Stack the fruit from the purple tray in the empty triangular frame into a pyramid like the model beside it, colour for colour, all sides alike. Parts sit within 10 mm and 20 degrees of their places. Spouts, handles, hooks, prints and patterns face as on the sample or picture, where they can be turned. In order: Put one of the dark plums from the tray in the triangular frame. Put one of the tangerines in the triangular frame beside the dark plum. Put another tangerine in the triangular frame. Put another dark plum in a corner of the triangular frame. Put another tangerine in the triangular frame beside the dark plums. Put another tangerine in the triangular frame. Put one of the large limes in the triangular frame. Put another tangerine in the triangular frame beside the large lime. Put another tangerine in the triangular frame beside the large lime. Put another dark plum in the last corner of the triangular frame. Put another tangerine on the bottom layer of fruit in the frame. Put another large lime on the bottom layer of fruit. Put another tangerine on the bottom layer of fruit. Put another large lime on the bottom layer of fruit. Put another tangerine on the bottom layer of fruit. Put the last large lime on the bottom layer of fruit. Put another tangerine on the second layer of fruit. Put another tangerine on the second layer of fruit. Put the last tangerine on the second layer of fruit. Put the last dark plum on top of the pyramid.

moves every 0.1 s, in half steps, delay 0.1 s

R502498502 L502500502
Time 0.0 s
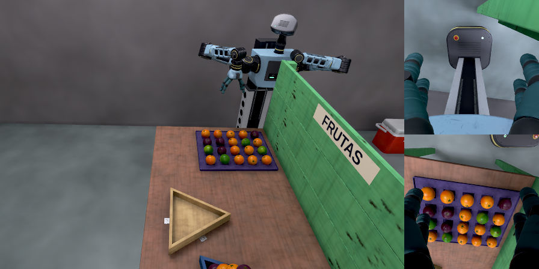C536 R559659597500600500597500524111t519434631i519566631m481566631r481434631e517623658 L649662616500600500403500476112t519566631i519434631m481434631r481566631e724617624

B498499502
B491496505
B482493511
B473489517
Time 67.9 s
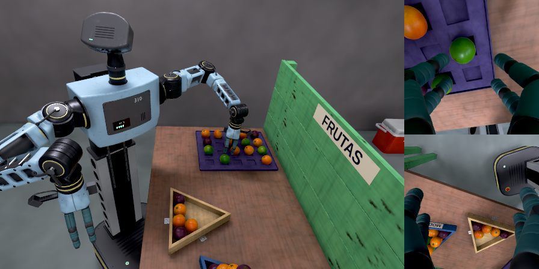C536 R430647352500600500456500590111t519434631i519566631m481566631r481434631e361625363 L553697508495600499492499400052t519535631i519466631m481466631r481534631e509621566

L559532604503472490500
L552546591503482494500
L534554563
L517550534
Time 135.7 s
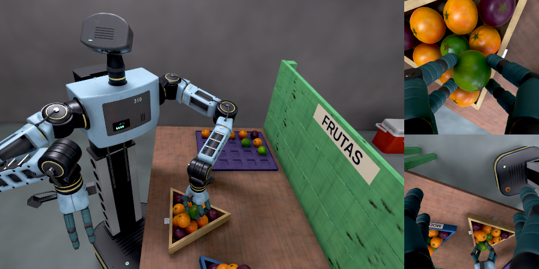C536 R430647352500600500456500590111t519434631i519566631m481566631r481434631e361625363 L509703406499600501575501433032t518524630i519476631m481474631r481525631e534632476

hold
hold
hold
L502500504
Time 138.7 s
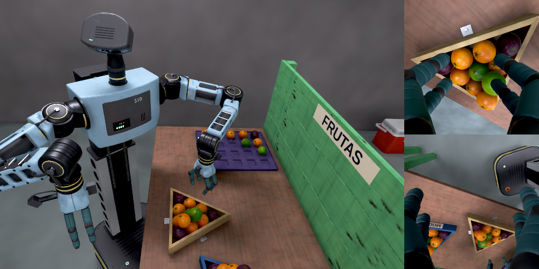C536 R430647352500600500456500590111t519434631i519566631m481566631r481434631e361625363 L515689434495600499569503428052t518534631i519466631m481466631r481534631e542624510

L523504637499516510500
L521506637499516510500
L519506636499516510500
L519506636501516510500
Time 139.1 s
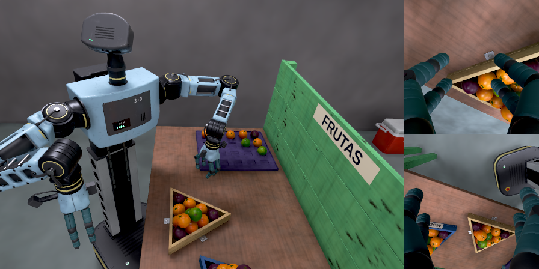C536 R430647352500600500456500590111t519434631i519566631m481566631r481434631e361625363 L520689457489599498561505421052t518534631i519466631m481466631r481534631e536622537

L517506636499516510500
L515506636499516510500
L513506638499516508500e398476607
L511506638499516508500e389478594
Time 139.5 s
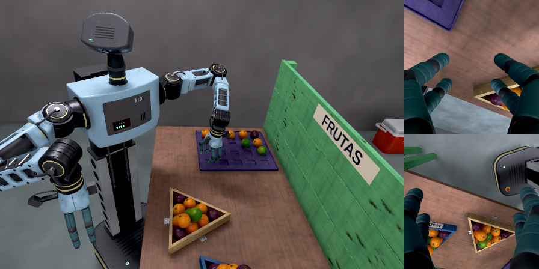C536 R430647352500600500456500590111t519434631i519566631m481566631r481434631e361625363 L523691481483599498553507416052t518534631i519466631m481466631r481534631e519618558

L509506637497516510500
L507506637497516510500
L505506637497516510500
L503506637497516510500e402476535
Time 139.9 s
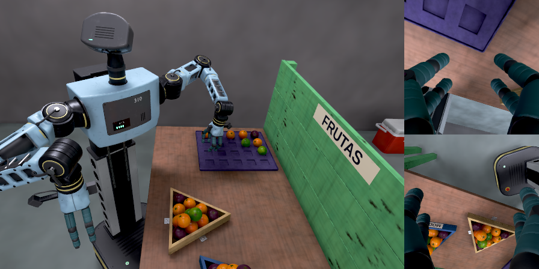C536 R430647352500600500456500590111t519434631i519566631m481566631r481434631e361625363 L525692505477597498544508411052t518534631i519466631m481466631r481534631e499613571

L501506637497516510500e409482526
L501506639497516508500e420482517
L499508639497516508500e433484510
L499510639497514508500e443486507
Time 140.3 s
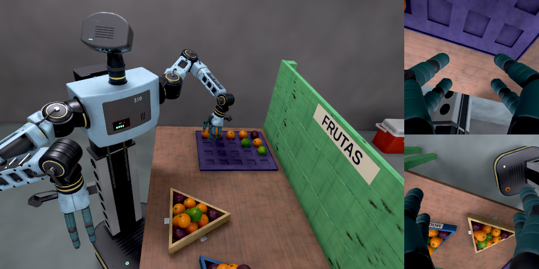C536 R430647352500600500456500590111t519434631i519566631m481566631r481434631e362625363 L525693529472596497535508407052t518534631i519466631m481466631r481534631e484610575

L497516638497514508500e457492504
L497524636497512508500e470496503
L496538626499510506500e490500501
L496552608e498512502
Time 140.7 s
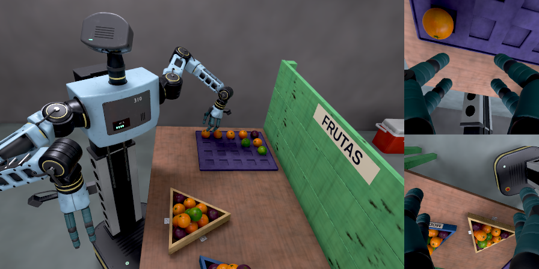C536 R430647352500600500456500590111t519434631i519566631m481566631r481434631e362625363 L525697555466594497527506404052t518534631i519466631m481466631r481534631e478609575

L497558574
L498554540502502500500
L499536516
hold
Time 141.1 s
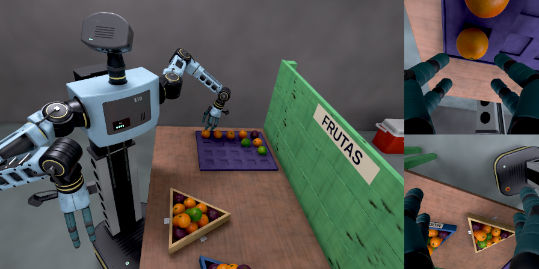C536 R430647352500600500456500590111t519434631i519566631m481566631r481434631e361625363 L524706565465594497526507404052t518534631i519466631m481466631r481534631e480612575

hold
hold
hold
hold
